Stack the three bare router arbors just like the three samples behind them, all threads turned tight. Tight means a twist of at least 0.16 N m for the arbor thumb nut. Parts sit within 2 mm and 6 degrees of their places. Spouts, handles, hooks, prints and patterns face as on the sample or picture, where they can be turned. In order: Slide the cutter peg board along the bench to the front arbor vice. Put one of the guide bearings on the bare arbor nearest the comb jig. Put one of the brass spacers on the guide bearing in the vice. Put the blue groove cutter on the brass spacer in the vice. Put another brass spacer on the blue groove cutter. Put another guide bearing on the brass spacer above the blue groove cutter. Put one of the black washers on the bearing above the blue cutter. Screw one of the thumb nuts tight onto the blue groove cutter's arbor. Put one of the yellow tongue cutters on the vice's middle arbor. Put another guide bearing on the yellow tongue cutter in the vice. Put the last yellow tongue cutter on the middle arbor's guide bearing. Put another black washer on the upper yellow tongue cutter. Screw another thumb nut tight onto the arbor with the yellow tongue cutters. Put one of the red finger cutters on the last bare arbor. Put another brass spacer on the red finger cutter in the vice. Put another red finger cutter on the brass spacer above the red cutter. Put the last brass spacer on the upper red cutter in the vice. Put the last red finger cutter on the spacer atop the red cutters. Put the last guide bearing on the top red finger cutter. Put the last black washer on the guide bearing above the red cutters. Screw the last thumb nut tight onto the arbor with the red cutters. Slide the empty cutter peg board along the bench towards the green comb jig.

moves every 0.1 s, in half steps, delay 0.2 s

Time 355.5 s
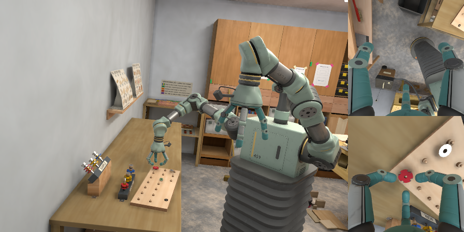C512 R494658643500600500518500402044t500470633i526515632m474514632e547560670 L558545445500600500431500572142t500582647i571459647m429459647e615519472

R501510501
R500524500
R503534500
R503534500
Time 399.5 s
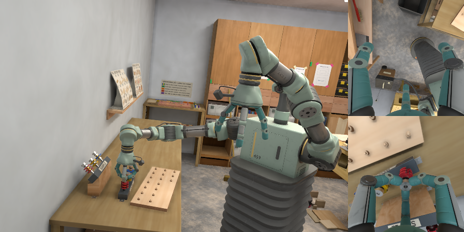C512 R459648563500600500405500469017t500483631i513507631m484508631e508598613 L558545445500600500431500572142t500582647i571459647m429459647e615519472

R503496503t500509495i486497492m513490490
hold
Rt500511493i485496490m515489488
R503498503t500509494i487495491m514490490
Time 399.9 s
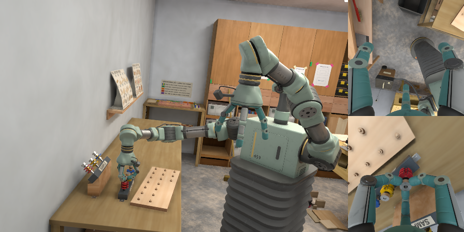C512 R459648563500600500403500477017t500483631i513508631m484507631e508599613 L558545445500600500431500572142t500582647i571459647m429459647e615519472

Rt500504498i495498497m506496497
Rt500499500i501500500m500501500
Rt500498500i501501500m499501500
Rt500497500i502501500m497501500
Rt500496500i502502500m497501500
Ri502502500m497501500
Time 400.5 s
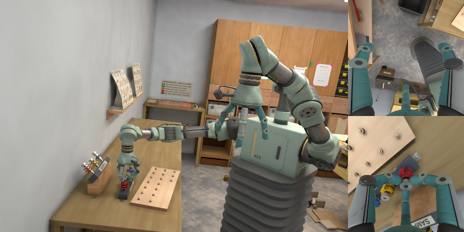C512 R459648563500600500403500477023t500480632i516509632m482509632e509599613 L558545445500600500431500572142t500582647i571459647m429459647e615519472

Rm499501500
hold
Ri502501500
R504496498500496500500m500501500
R504496498500460500500t500499501i502501501m500501501e498500490
R503496500500414500500
